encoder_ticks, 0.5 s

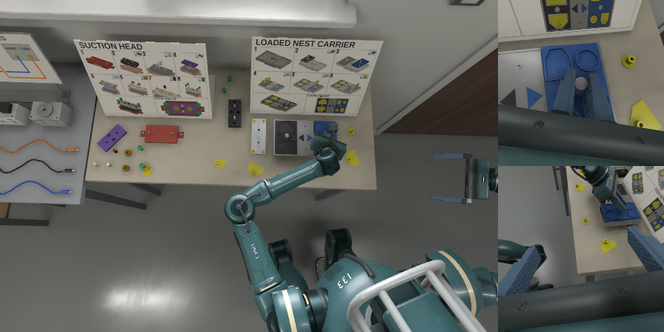R joints 67 109 -57 121 -21 63 -80, 333 -295 246, 30 85 -44, 95 -24 19, 110. L joints 83 14 -88 91 -132 62 52, 566 -75 77, 60 -35 -72, -54 -84 -4, 15. Torso joints 265. Base. Camera 291 276 1095, 21 -4 -98, -20 -98 0
2807,3287,1400,3422,1809,2760,1133,110,2992,2211,1052,3088,548,2754,2640,15,265,0,0,2048

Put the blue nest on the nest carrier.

2807,3287,1400,3422,1809,2760,1133,110,2964,2231,1051,3110,502,2724,2672,0,266,0,0,2048
